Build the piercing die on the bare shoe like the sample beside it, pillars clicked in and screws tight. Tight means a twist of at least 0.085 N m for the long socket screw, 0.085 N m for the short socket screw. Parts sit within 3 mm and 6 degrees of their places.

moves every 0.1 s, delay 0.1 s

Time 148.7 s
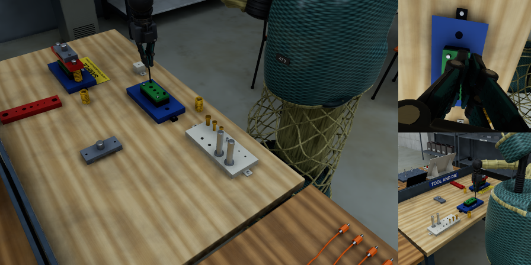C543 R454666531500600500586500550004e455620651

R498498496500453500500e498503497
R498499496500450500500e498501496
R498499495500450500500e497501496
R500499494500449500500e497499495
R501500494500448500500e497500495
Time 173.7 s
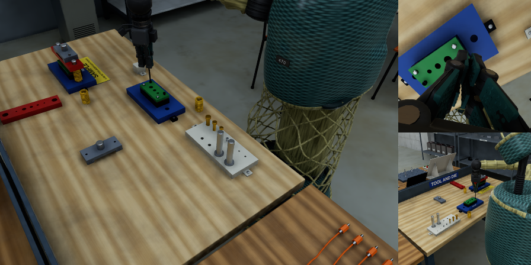C543 R452667529500600500525500597004e454621649

R501500500499507500500
R500500499500499500500
R500500499
hold
hold
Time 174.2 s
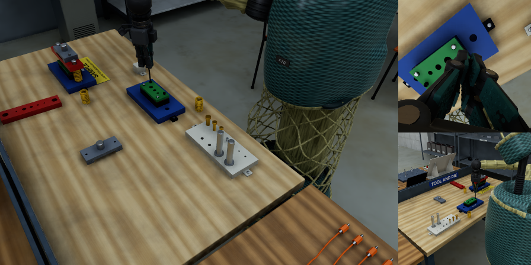C543 R452667529500600500528500596004e454621649

hold
R500496499
R501492499500499500500
R504486496500495500500
R507482494500487500500
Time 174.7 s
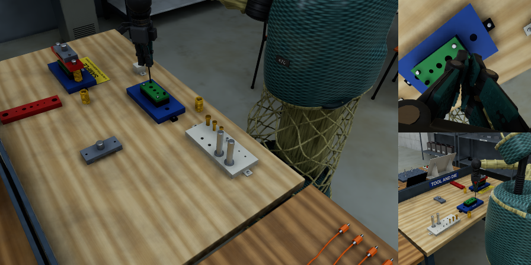C543 R453665529500600500526500597004e454620649

R507485492500470500500
R507492493500455500500e496499491
R506497494500449500500e496503493
R506498494500447500500e496502492
R507497494500447500500
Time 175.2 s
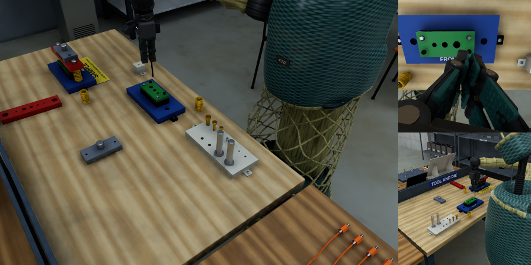C543 R456660526500600500457500590004e452619645

R507497493500447500500
R507498493500447500500
R506498494500447500500e496501492
R507498494500447500500e496503492
R507498493500447500500e497502492
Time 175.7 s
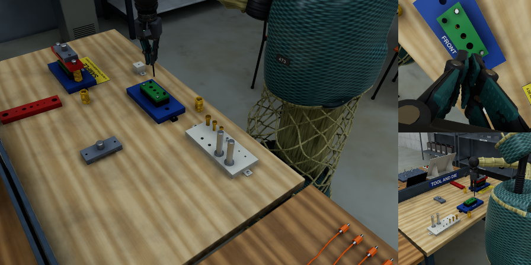C543 R459659523500600500403500523004e450618641

R507498493500447500500e497501492
R506497493500447500500e497499493
R507498493500446500500e496501491
R507499494500446500500
R507498494500447500500
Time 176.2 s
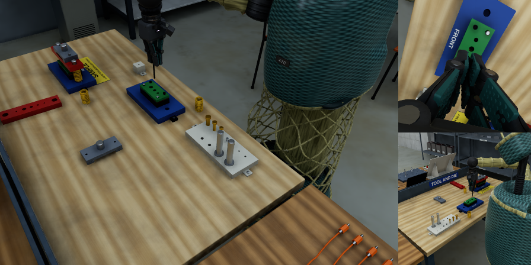C543 R463658519500600500436500423004e448619637

R507498494500447500500e497501492
R507498493500447500500e496504491
R507499493500446500500e497501491
R507498494500446500500e497501491
R507497494500446500500e497501491
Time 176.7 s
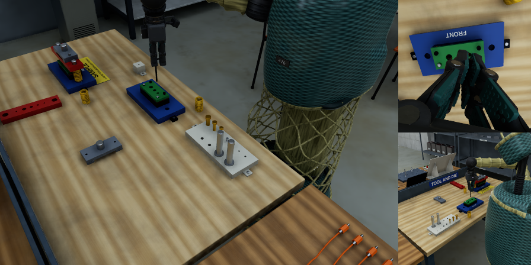C543 R466657515500600500531500405004e446619633

R506498494500447500500e497502490
R507499493500447500500e496504491
R507499493500447500500e496502490
R506498494500451500500e497501491
R504499496500469500500
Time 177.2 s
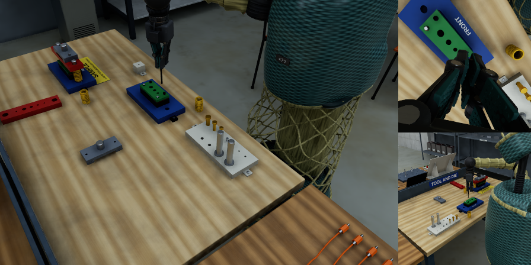C543 R470656512500600500597500474004e444620628

R502500499500489500500
R500499500
hold
hold
hold
R503506499500520500500
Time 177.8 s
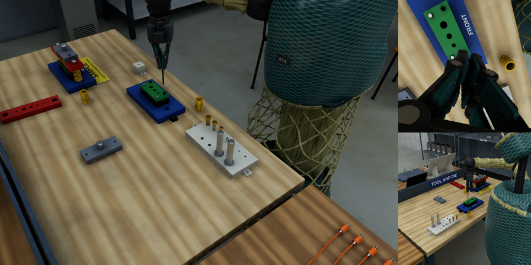C543 R470656512500600500600500492004e444620627

R505512499500541500500e500501500
R505514498500549500500e499502499
R504514498500549500500e499502498
R503512498500532500500e500502499
R502512499500513500500
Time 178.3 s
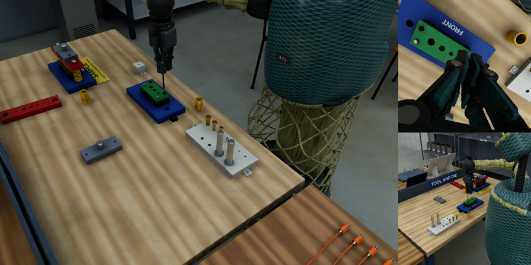C543 R472660511500600500579500439004e443621626

R501509500
R500507500500501500500
R501505499500513500500
R502502497500530500500e499499497
R503501496500542500500
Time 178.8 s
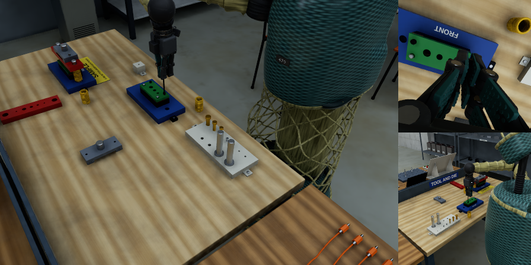C543 R472666511500600500559500419004e444622626

R502501495500548500500e498498495
R501501495500551500500e499499495
R500501495500551500500e499497496
R499501495500551500500e499498496
R498501495500551500500e499496497
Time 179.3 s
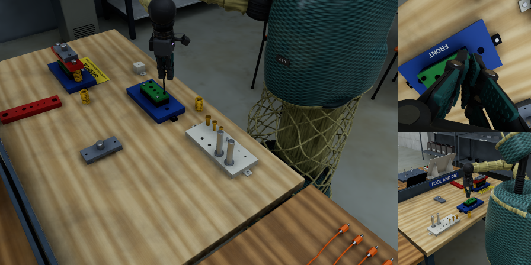C543 R473666508500600500475500403004e443620624

R498501496500551500500e500497498
R497501497500552500500e500496499
R496501498500552500500e500497500
R496501498500552500500e500498500
R496501499500552500500e500498500
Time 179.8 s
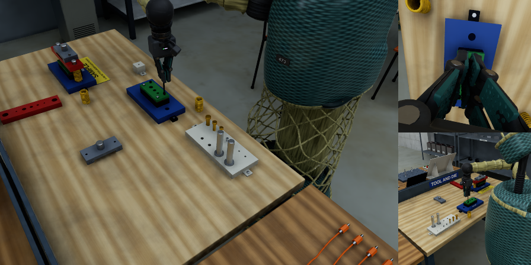C543 R471666506500600500406500465004e443618623

R496501500500551500500e501497502
R496501501500551500500e501497503
R496501502500552500500e501499503
R497501503500551500500e502498504
R497501504500552500500
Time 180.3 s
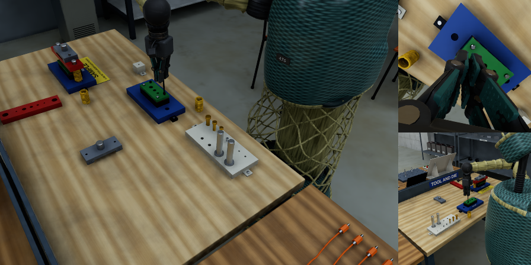C543 R468666506500600500418500558004e443617624

R498501504500551500500e502499505
R499501504500551500500e501499505
R500501505500552500500e502498505
R501501505500552500500e502498505
R502501505500551499500e502498505
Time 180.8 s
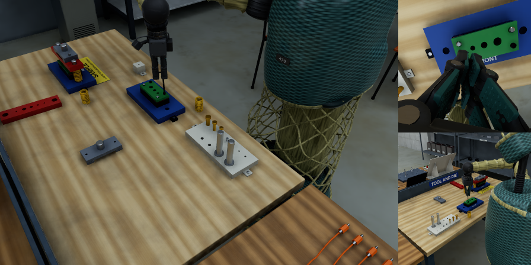C543 R467666509499600500502500600004e444616627

R502501504500552499500e502497504
R503501504500551500500e502497503
R503501502500536500500e501499502
hold
hold
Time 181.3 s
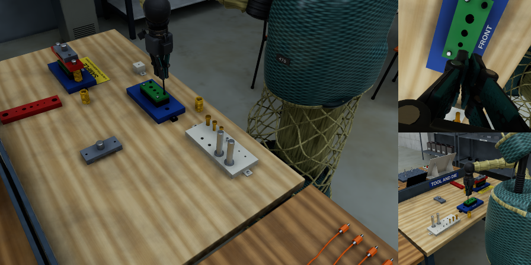C543 R468666511499600500576501565004e445614629

R501501500500500500500
hold
hold
R500499499501496499500
R500496499501491499500
